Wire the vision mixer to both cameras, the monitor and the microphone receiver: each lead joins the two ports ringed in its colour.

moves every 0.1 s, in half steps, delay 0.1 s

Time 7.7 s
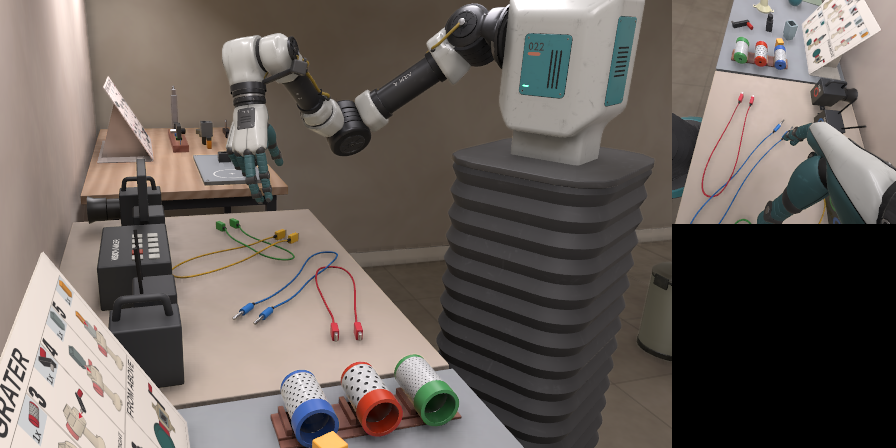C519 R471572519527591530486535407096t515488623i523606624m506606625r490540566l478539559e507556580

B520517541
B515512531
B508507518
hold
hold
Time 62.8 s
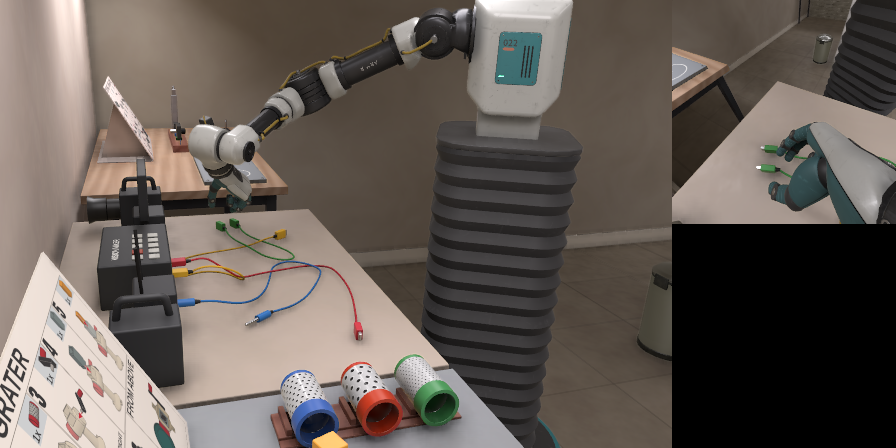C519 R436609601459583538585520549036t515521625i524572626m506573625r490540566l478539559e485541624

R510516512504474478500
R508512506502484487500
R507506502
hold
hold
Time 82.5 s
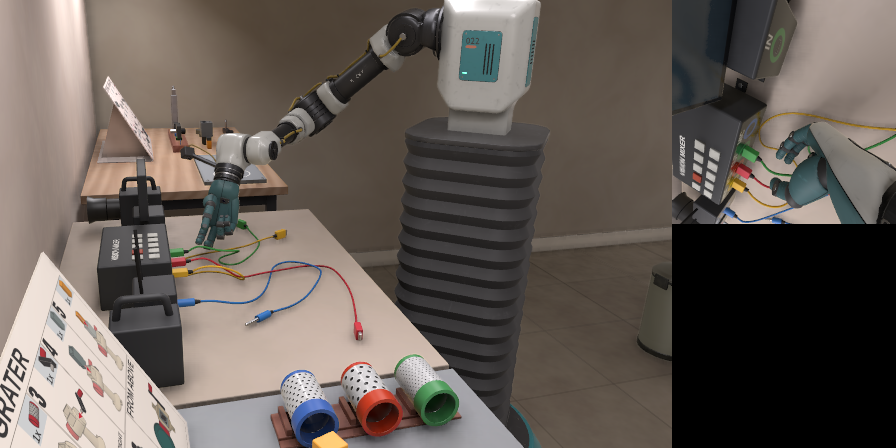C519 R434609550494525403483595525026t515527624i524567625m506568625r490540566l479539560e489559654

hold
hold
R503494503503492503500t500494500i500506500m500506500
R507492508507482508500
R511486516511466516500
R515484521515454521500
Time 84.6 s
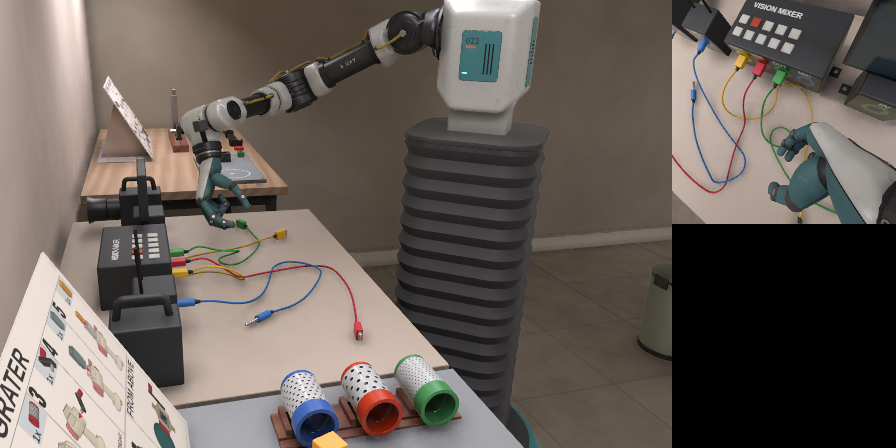C519 R449604569579559483440568458037t515521624i524573625m507573625r490540566l479539560e477544652

R522498518488440508500
R522498518485440507500
R522498518483440505500
R522500518480440504500
R522500518478440502500
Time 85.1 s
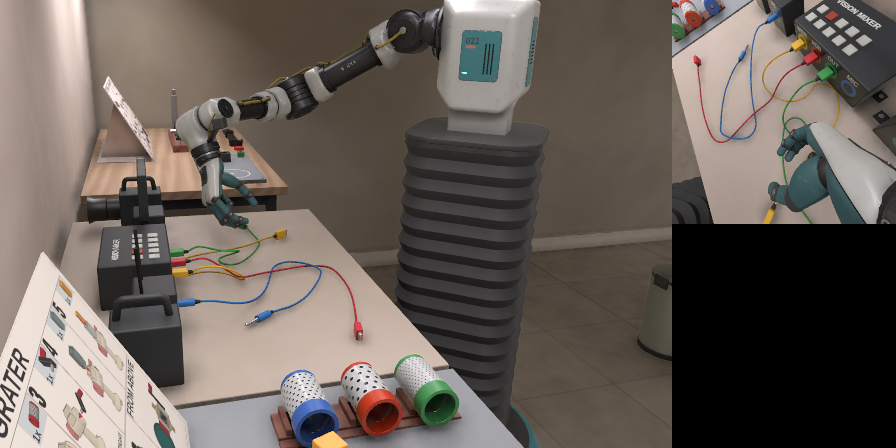C519 R453604575576563516467558426037t515521624i524573625m507573625r490540566l479539560e477548647

R522500518476442503500
R525500520476444503500
R525500522473444502500
R523502522473444500500
R523502520470446498500
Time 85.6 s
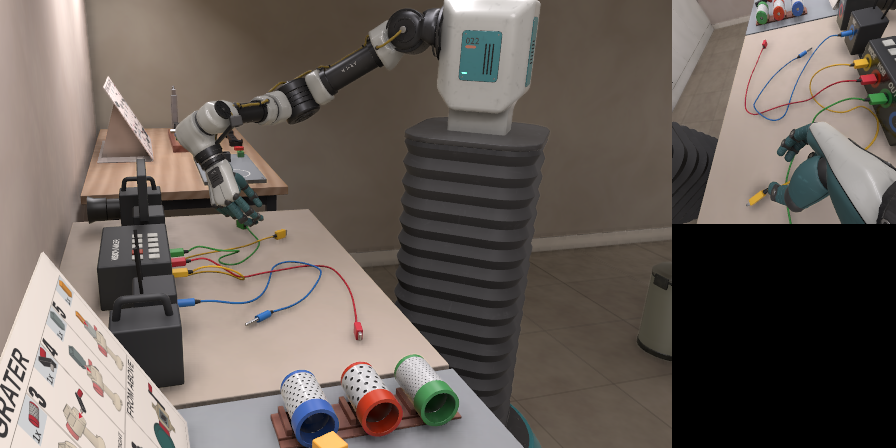C519 R458605581562570536508540409037t515521624i524573625m507573625r490540566l479539560e478550644

R523502522468446499500
R523504522466446500500
R521506523466448498500
R521508523466450498500
R521510523465454496500
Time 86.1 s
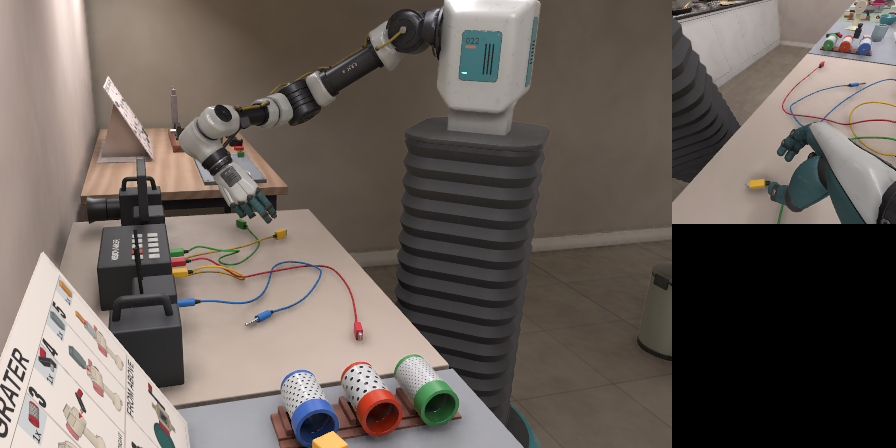C519 R462607586545580539549514414037t515521624i524573625m507573625r490540566l479539560e479551645

R519514521468458497500
R518520518472464496500
R512520513480474498500
R509516508487484500500
hold
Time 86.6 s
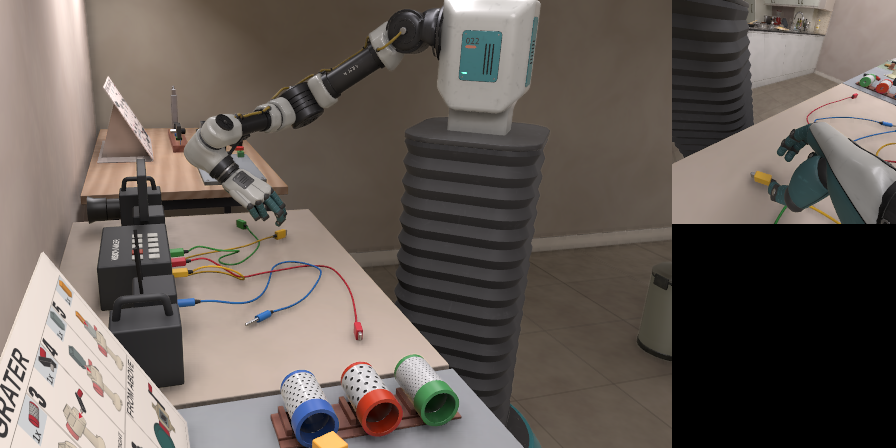C519 R466612591536588532573494432037t515521624i524573625m507573625r490540566l479539560e480553646

R504500501498498501500
hold
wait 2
R505508503t500505500i500496500m500495500
R509522508
R515538514500498500500t500505500i500496500m500495500
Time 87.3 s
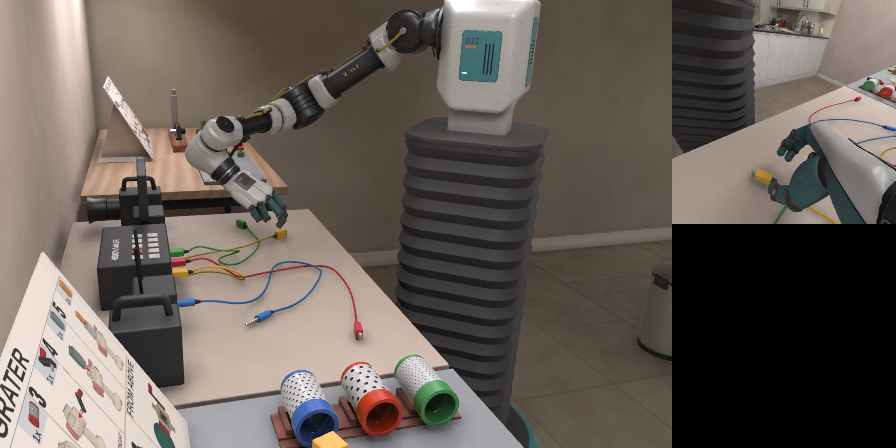C519 R466614591536588531574493433035t515522624i524572625m506572625r490540566l479539560e481554646

R515542516t500504500i500496500m500494500
R514534512t500504500i500496500m500495500
R511520507500500500500t500504500i500496500m500494500
R506508505t500504500i500496500m500494500
Rt500504500i500496500m500494500
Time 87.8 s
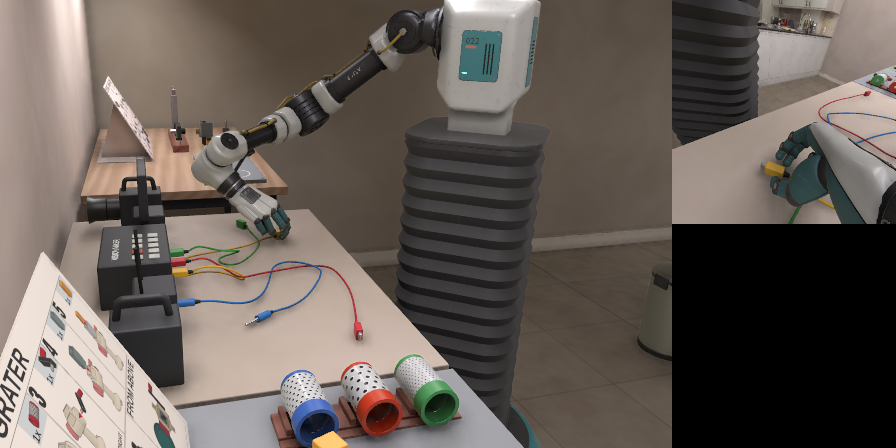C519 R469623594536588531575493434020t515529624i524565625m506563626r490540566l479539560e484558646

Rt500504500i500496500m500494500
Rt500504500i500496500m500494500
Rt499504500i500496500m500494499
Rt499499500i500496500m499499499
Ri500496500
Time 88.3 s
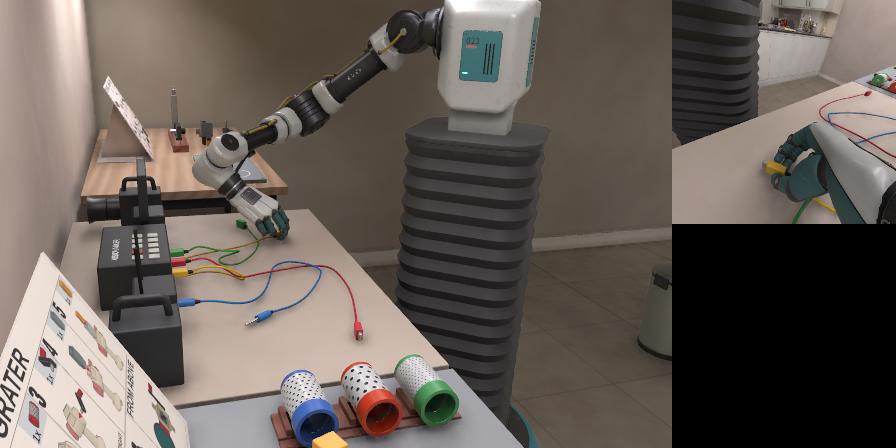C519 R469623594536588531575493434010t516533625i524559625m507556626r490540566l479539560e484558646

Rt500503499i500499500m499498499
Rt501510497i499499499m500495498r500500499l500500499
Rt501516495i499496498m500492497r500500497l500500497
Rt501520494i498493497m499491496l501500497
Rt501518494i499492497m499491496r500500497
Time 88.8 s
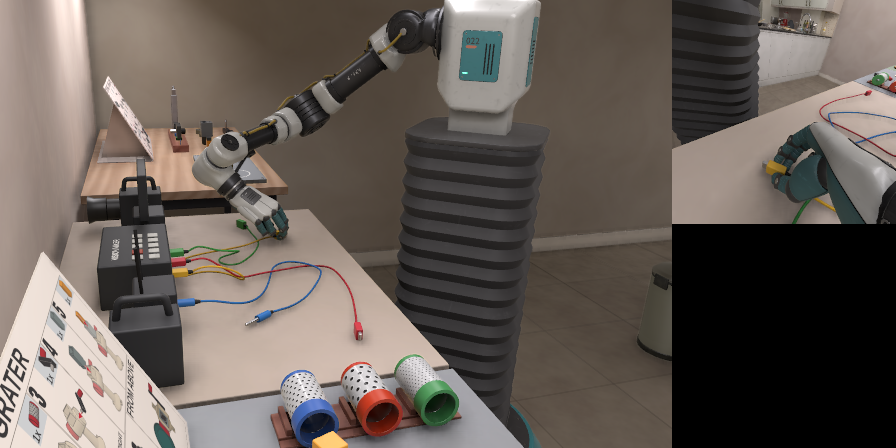C519 R469623594536588531575493434008t516534624i523558625m507556625r490540565l478539559e484558646

Rr500500497l501501498
R501494498l501500498
R501482496501500502500r500500497l500500498
R497464490498498507500t501514496i498494498m499491497r500500497l500500498
R495444483494494514500t500512496i499495498m500493497l500500498
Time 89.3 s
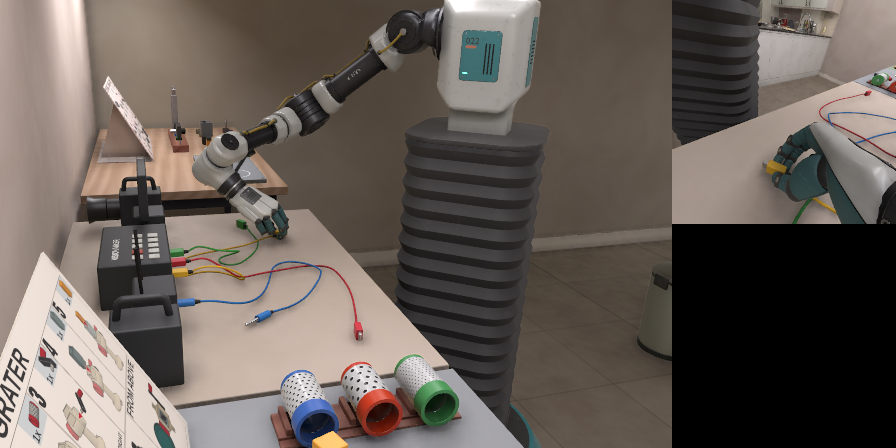C519 R469622594535588531575493434007t515535624i524558625m506556625r490540560l479540555e484557646

R491430471489490524500r500501498l500501498
R488422460486488536500l500501498
R484420448482484543500t500513496m499493497r499501498
R481422443479482548500r499501499l500501499
R481432445480484546500l500501499
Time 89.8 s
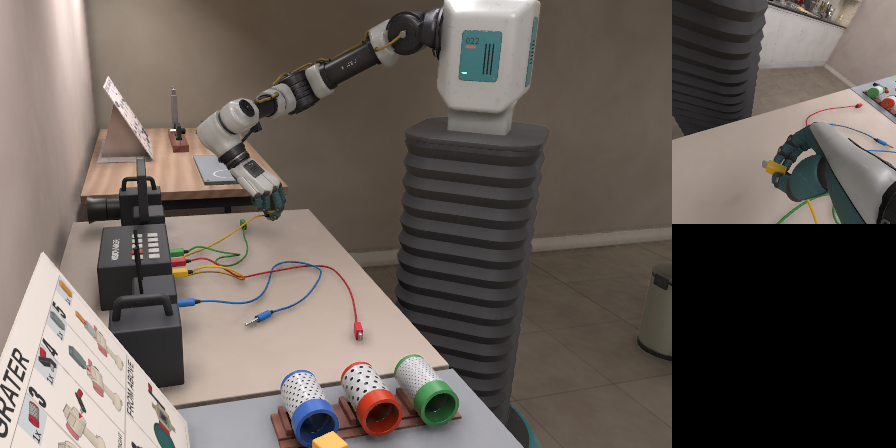C519 R465607586511596524581505441007t515535624i524557625m507556626r490541557l478541552e477544653

R485450458486488536500r500502499
R492468473490492522500
hold
hold
hold
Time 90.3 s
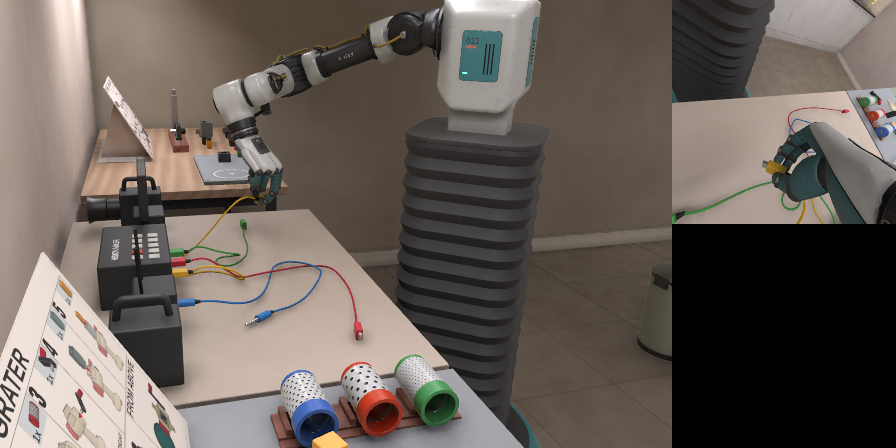C519 R460596577484598513583520447007t515535624i524558625m506556626r490543556l478542551e473535655

hold
hold
B499498497
B496491488
B492483476
B488476466
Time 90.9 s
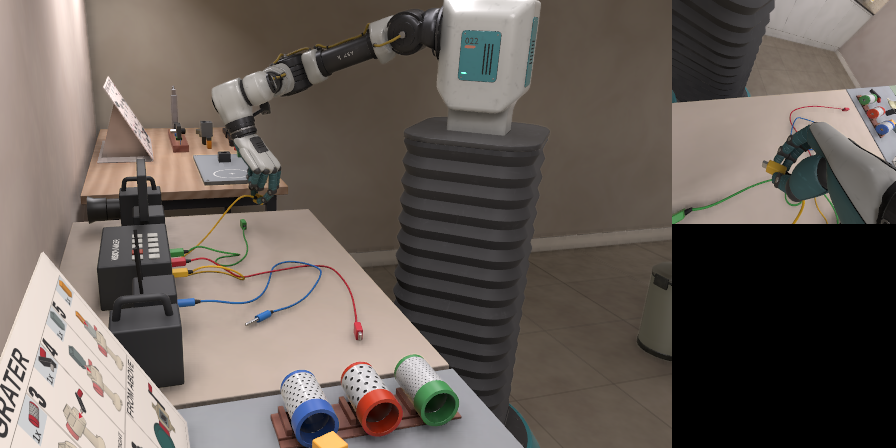C519 R458596581484598513581521446007t515535624i524558625m506556626r490543556l478542551e473535657

B486472460
B486471460
B488475465
B491482474
B495491486
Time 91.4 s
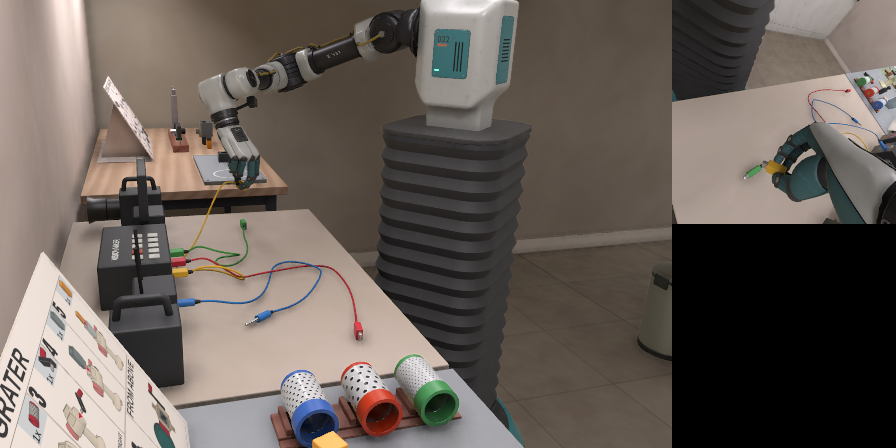C519 R445596612487598514573520435007t515535624i524558625m506556626r490543556l478542551e470535684

hold
hold
hold
hold
hold
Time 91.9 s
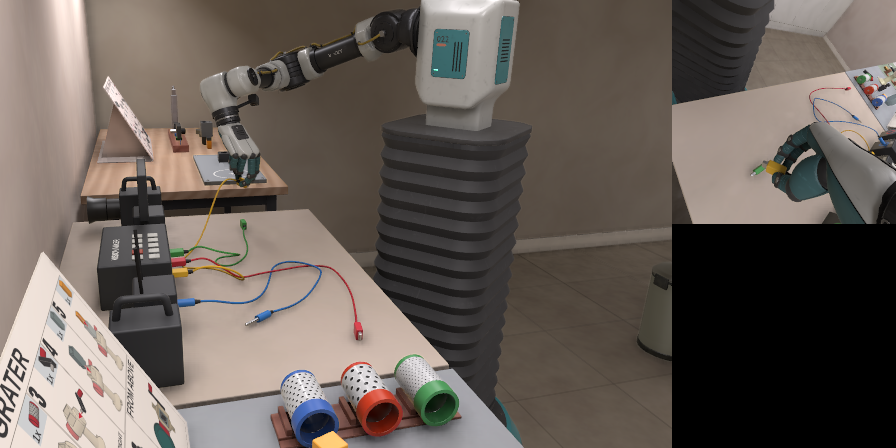C519 R445596614486598515572520434007t515535624i524558625m506556626r490543556l478542551e471535689

hold
hold
hold
hold
hold
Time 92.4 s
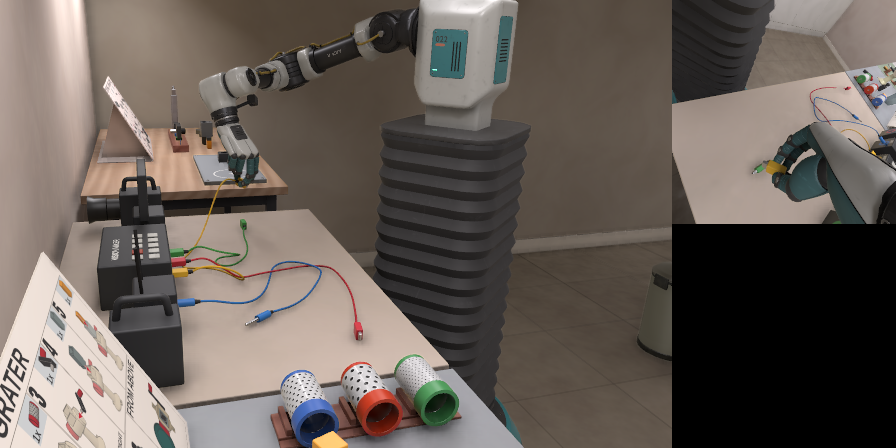C519 R445596615487598515572520434007t515535624i524558625m506556626r490543556l478542551e471535689

R498498499501508496500
R492500500502520491500
R485502498504534484500
R481502499506546479500
R479504498508554477500
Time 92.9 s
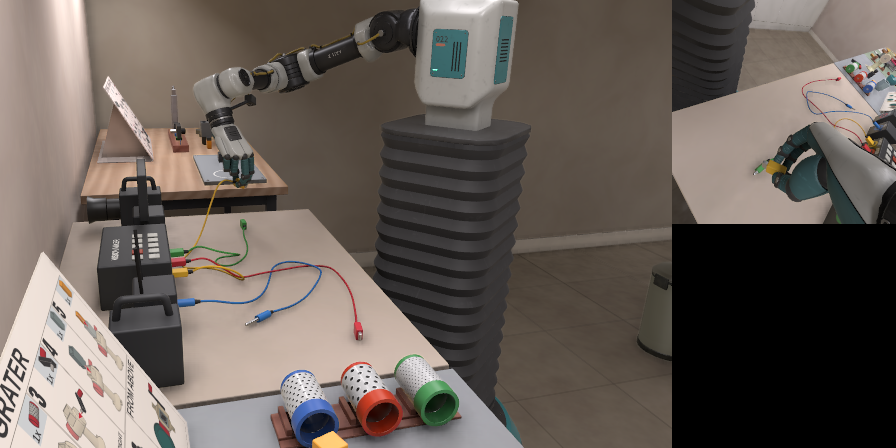C519 R443597615497598518562516424007t515535624i524558625m506556626r490543556l478542551e471536688

R477504499509556474500
R475506501509556474500
R475506501508554472500
R476506503508556472500
R478506502508554472500
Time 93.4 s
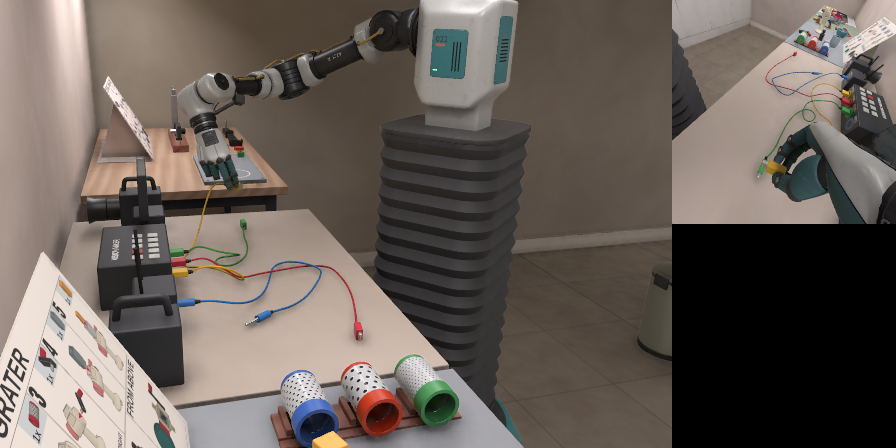C519 R438598615528594520524513404007t515535624i524558625m506556626r490543556l478542551e471540685

R478506502508554472500
R476508503508554470500
R476508505508556470500
R478508504510554470500
R479508506509554468500
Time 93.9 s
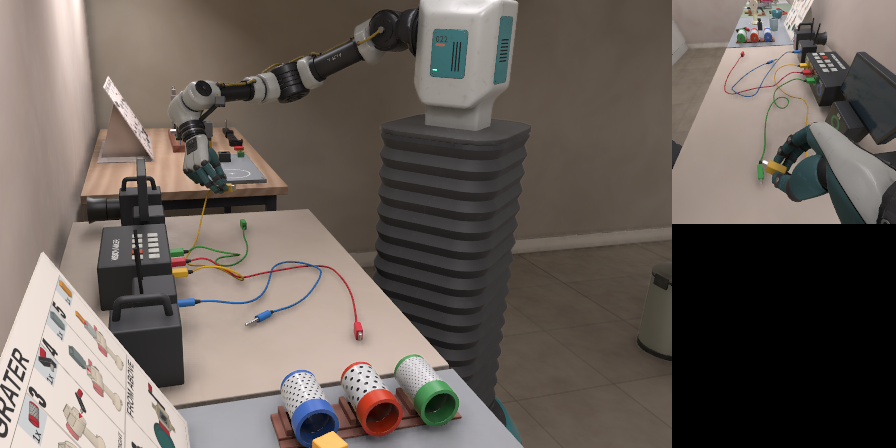C519 R432601615558582505481519404007t515535624i524558625m506556626r490543556l478542551e471542683

R481508506509554468500
R479510506507554469500
R481510506507552469500
R481510506507552467500
R483508507506552465500
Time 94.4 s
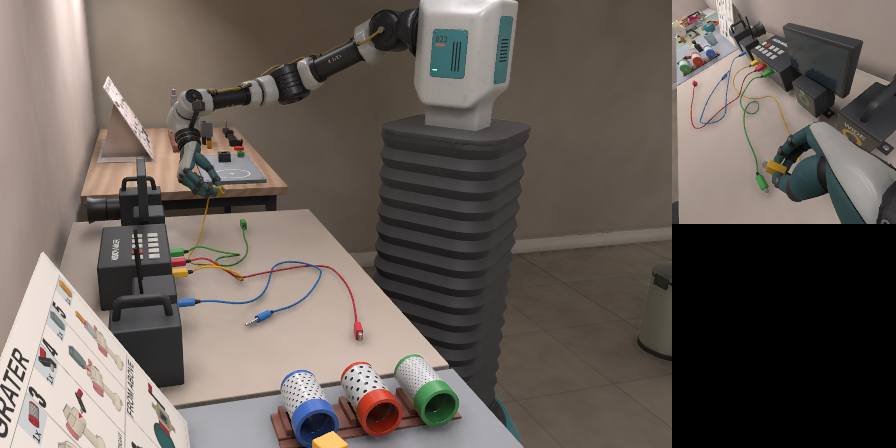C519 R427603616575563480449536422007t515535624i524558625m506556626r490543556l478542551e471543683

R483510507506552465500
R483510507506550465500
R485510507507550467500
R485508507505550467500
R487508506504550465500
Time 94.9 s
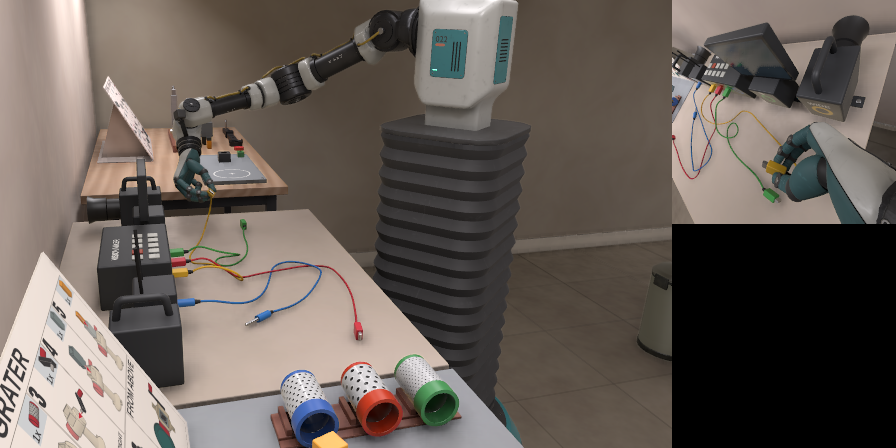C519 R423605617575541449435558451007t515535624i524558625m506556626r490543556l478542551e472543684

R487510506502550464500
R489510505502550464500t500512496m500492496
R487510506502550466500
R489508505502550464500
R489508505500550465500
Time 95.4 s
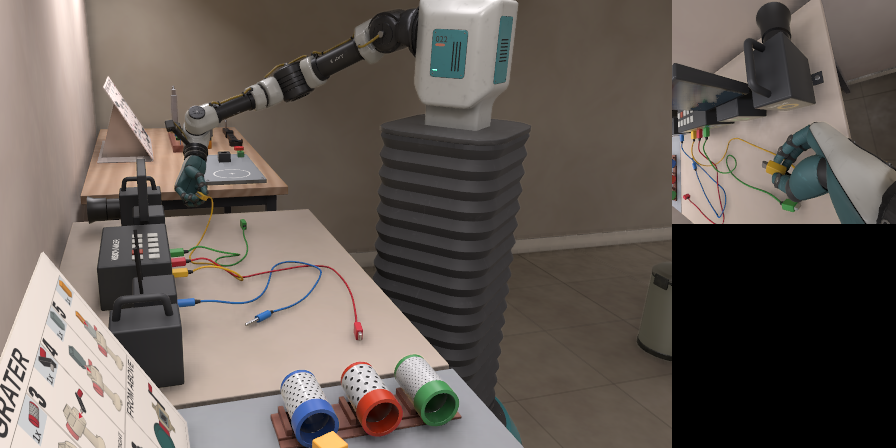C519 R418608617556522420441578480007t515534624i524557625m507556625r490543556l478542551e474542689

R491510505500550465500
R490510503498550465500
R490508503497550463500
R490508501495550464500
R490510501495550464500
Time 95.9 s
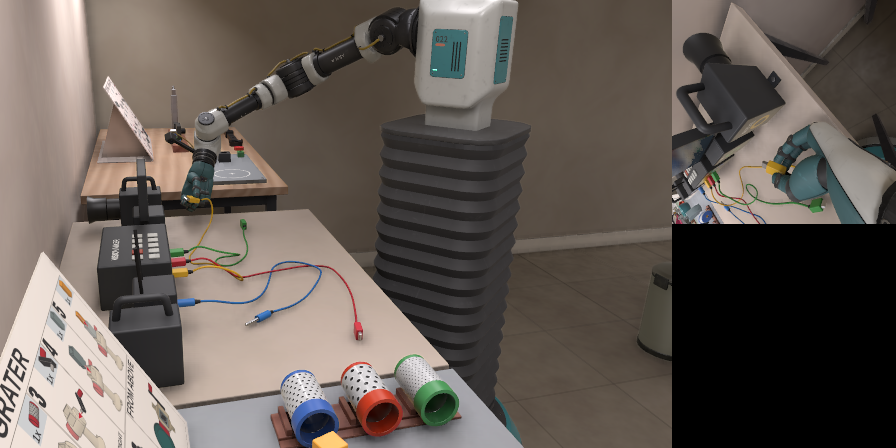C519 R413610618522508403464593500007t515534624i524557625m507556625r490543556l478542551e475539693

R490510501496548466500
R487510500495544470500
R484510496497538476500
R479512494497526482500
R478510490498516488500
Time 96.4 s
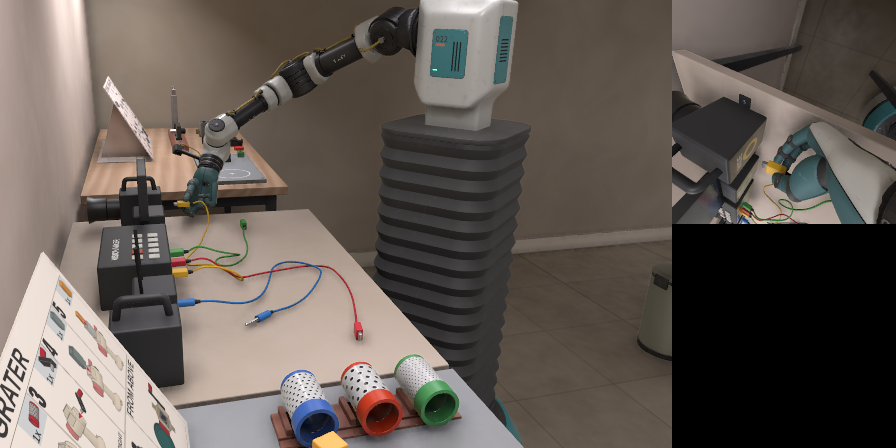C519 R408614618487503401490599505007t515534624i524557625m507556625r490543556l478542551e477539696

R481508491498510494500
R486504494
hold
R499498498502500499500
hold
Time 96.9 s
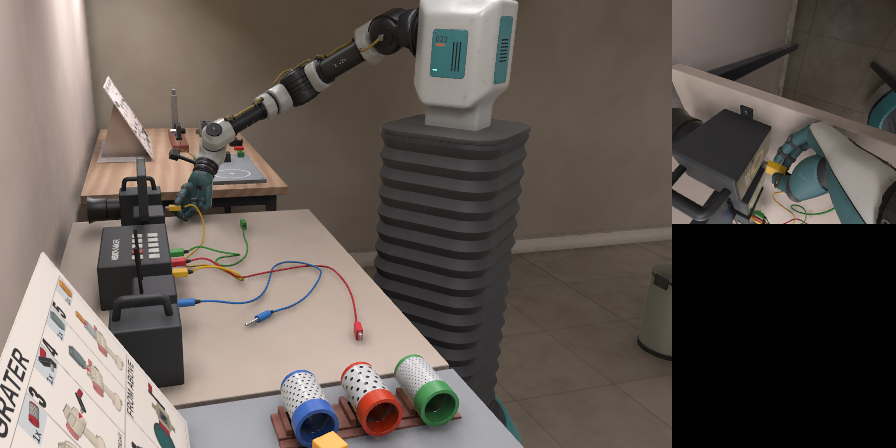C519 R404616617481503402494600504007t515534624i524557625m507556625r490543556l478542551e478545693

hold
hold
R499496498501500502500
R495496497503502503500
R493496496504502505500
R492496494504502505500t501513496
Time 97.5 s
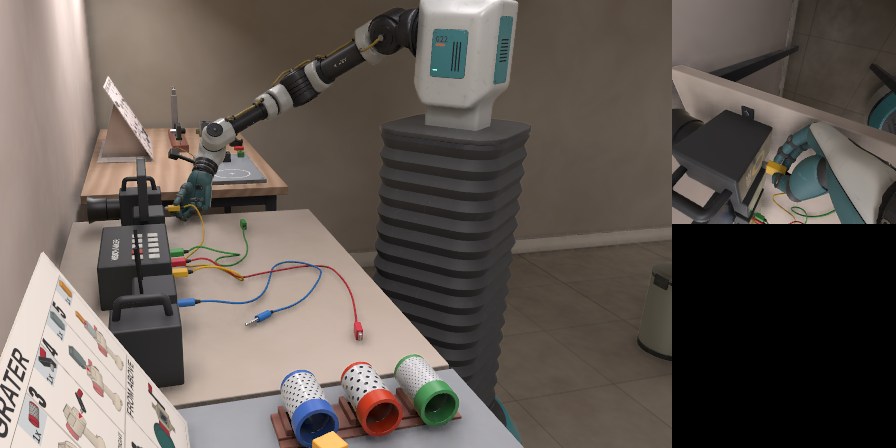C519 R403616616480504402493600506007t515534624i524557625m507556625r490543556l478542551e479545692

R492496494
R493496496
R493496496
R492494494t502514496m498491496
Rt502516495i498494499
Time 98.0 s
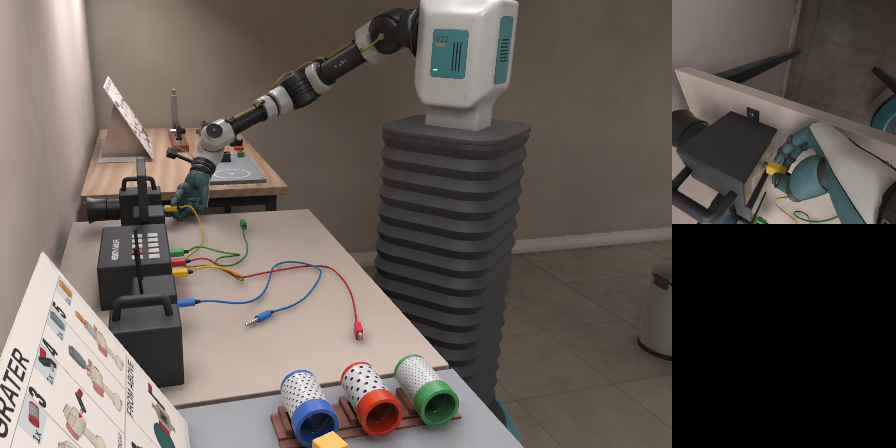C519 R402616616480505402491599507007t515534624i524557624m507556625r490543556l478542551e479547691

R494494495t503518494i498494498m499490495
hold
hold
R499494496
R501496498
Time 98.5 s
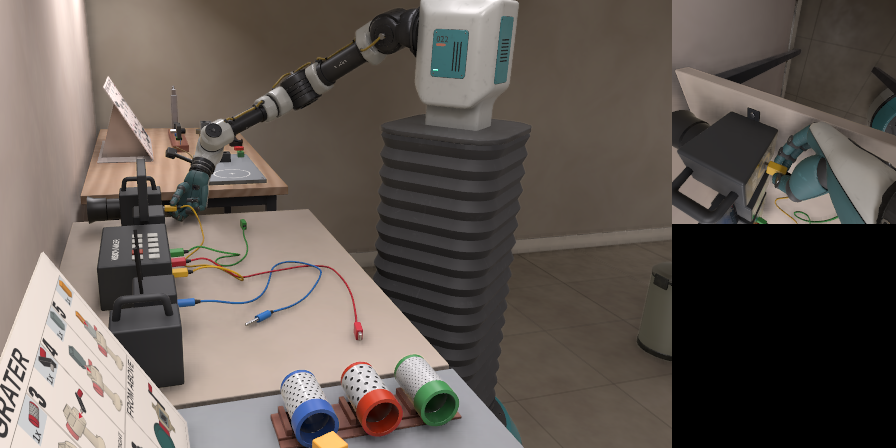C519 R401616616480505402491599507007t514534624i523557625m507555625r490543556l478542551e479547691

R506496500
R513496500
R513496502t502516495i500495499m498491496
R511496501t501513496i500497499m498493497
Ri500495498
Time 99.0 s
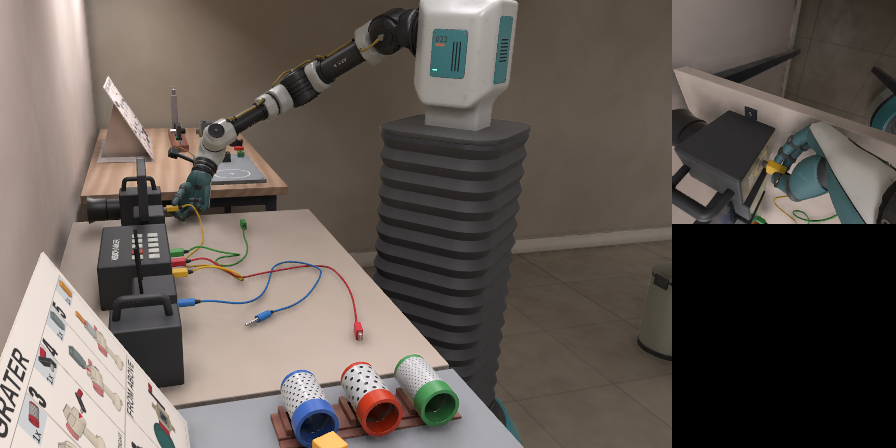C519 R403616616480505402491599507007t516535625i523558625m506555625r490543556l478542551e479545692

Ri499495498m500492496
hold
hold
R498496499501496502500
R495496497501492502500
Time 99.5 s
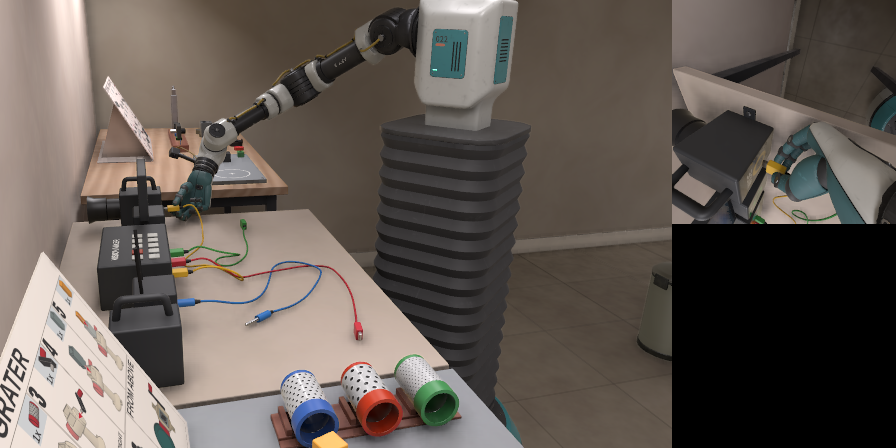C519 R403616616480505402491599507007t516534625i523558625m507555625r490543556l478542551e479545693

R492496494501492502500
R492496494
R492496494
R493494496t500513496
Rt501515495i499494498
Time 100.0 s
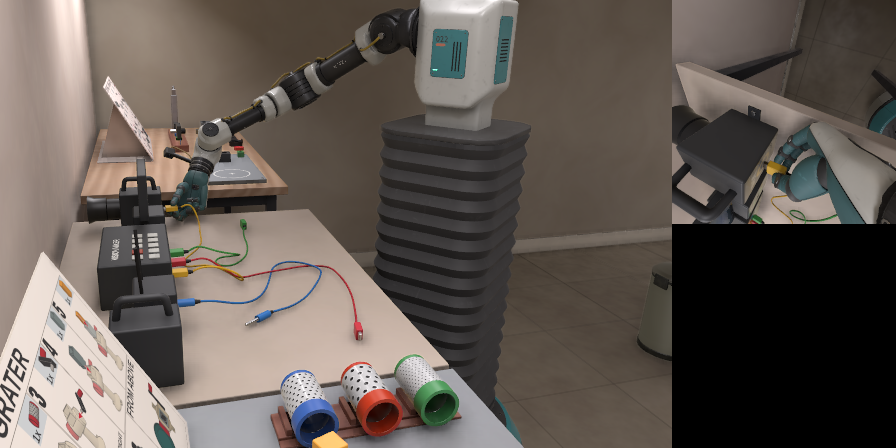C519 R402616616484505401490599507007t515534625i523557625m507555625r490543556l478542551e478547690

Rt502517494m499491496
Rt502518494i499493498
Ri499494498
hold
hold
R501494496
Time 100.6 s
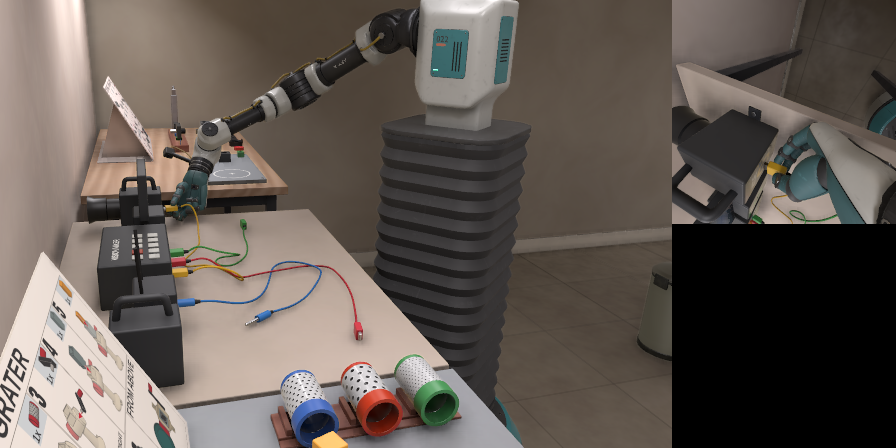C519 R401616616484505401490599507007t514534624i523557625m507555625r490543556l478542551e478547690

R506496498
R511496501500500500500
R513498502
R513496502t500513496i500496499m499493497
hold
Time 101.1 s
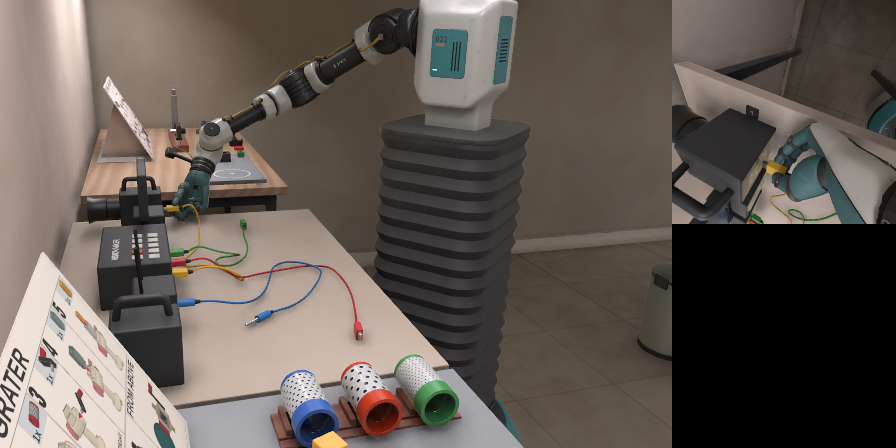C519 R403616616484505401490599507007t515534625i523557625m507555625r490543556l478542551e478546691

hold
Ri499495498
hold
hold
R499500498503504503500
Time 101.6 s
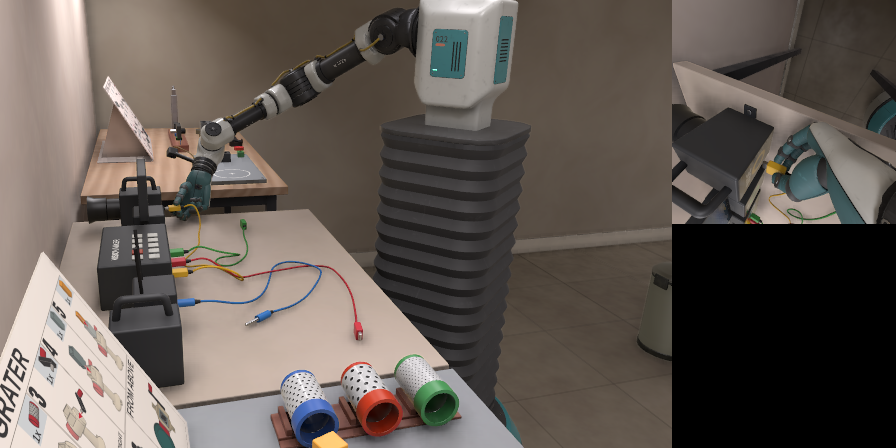C519 R404616617484505401490599507007t515534625i523558625m506556625r490543556l478542551e478545692

R496500495504508505500
R494498493502508506500
R492496494501506504500
R492496494
R492496494t500513496
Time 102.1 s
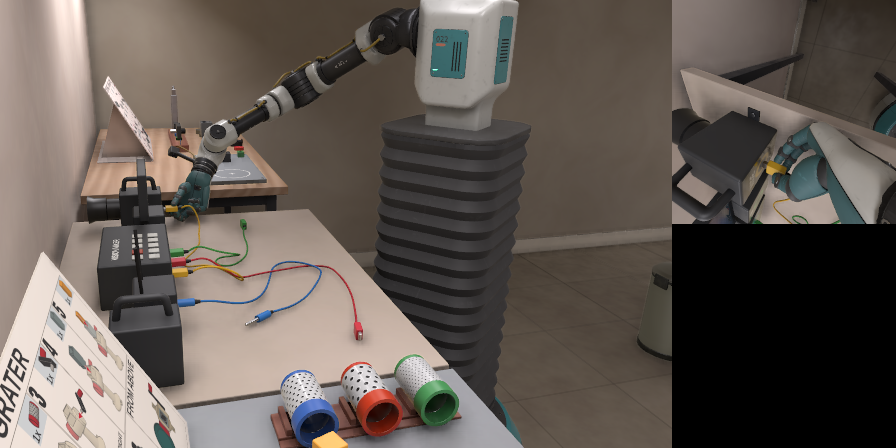C519 R402616616480506402487599509007t515534625i523557625m506555625r490543556l478542551e479546692

Rt501514496
R496496495t502516495i499495498m499492496
Rt502517494i499494498m499491495
Rt502518494m500490495
hold
R499496496t503518494
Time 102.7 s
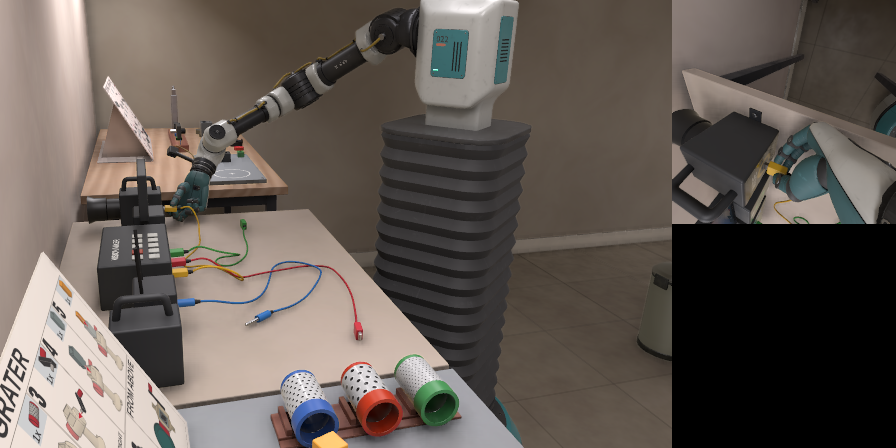C519 R401616616480506402487599509007t514534624i523557625m506555625r490543556l478542551e479547691

R501496498
R504496499
R510496499
R513496502t501516495i499496498m498492496
R513496502t501513496i500497499m498493497
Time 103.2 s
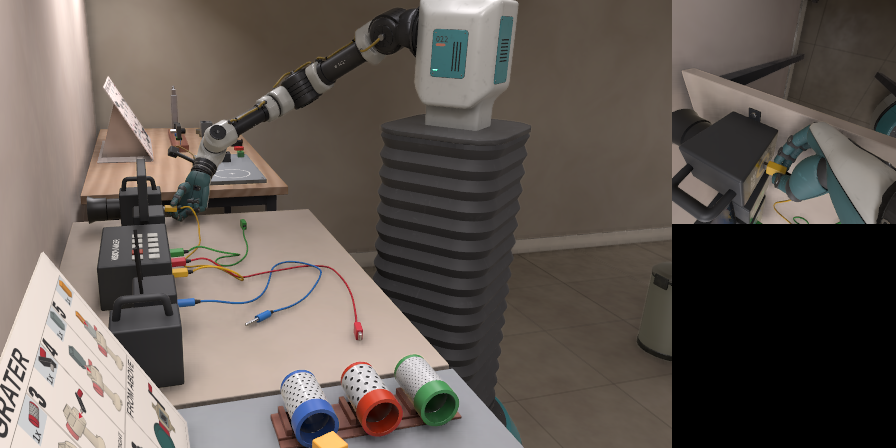C519 R402616616479506402487599509007t515534625i523557625m508555625r490543556l478542551e479546692

R509496502
Ri500495499
hold
hold
R499496496498496494500
